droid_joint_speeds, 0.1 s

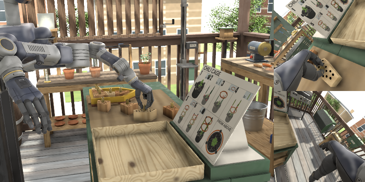R joints 13 97 76 104 -61 -92 -75, 323 -574 249, 3 -3 -100, 78 -63 5, 96, tips 15 -12 123, 21 106 124, 4 106 125, -13 107 122, -28 104 102. L joints 27 84 -99 79 55 -51 51, 621 71 80, 5 -1 -100, -97 25 -5, 9, tips 15 -34 124, 24 -57 125, 6 -58 125, -10 -40 64, -21 -39 57. Torso joints 583. Base. Camera 657 -1353 559, -5 96 -27, 100 4 -3

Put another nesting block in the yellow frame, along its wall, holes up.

[0.00, 0.01, -0.01, 0.00, -0.01, -0.01, 0.00, 0.00, 0.000, 0.000, 0.000, 0.000, 0.000, 0.000, 0.000, 0.000, 0.000, 0.000, 0.000, 0.000, 0.000, 0.000, 0.000, 0.16, 0.18, 0.15, 0.20, 0.20, -0.17, -0.12, 1.00, 0.000, 0.000, 0.000, 0.000, 0.000, 0.000, 0.000, 0.000, 0.000, 0.001, 0.001, -0.019, 0.005, 0.000, -0.013, -0.006, 0.000, 0.000, 0.00]
